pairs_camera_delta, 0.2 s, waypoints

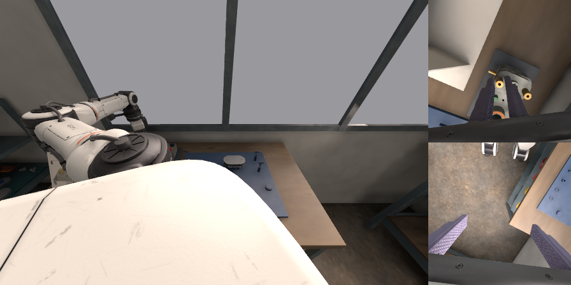R 347 100 136, 0 79 62, -34 -58 74, 128. L -362 21 759, 0 79 61, -55 -51 66, 21. Base. Head 70 38. Camera 585, 0 -79 -61

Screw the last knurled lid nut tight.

R: position x=+0 y=+0 z=+0 | L: position x=+0 y=+0 z=+0 rotation rx=+0.0 ry=-19.7 rz=-15.4 | base forward=+0 left=+0 turn_left=+0.0 | head pan=-0.1 tilt=+0.0
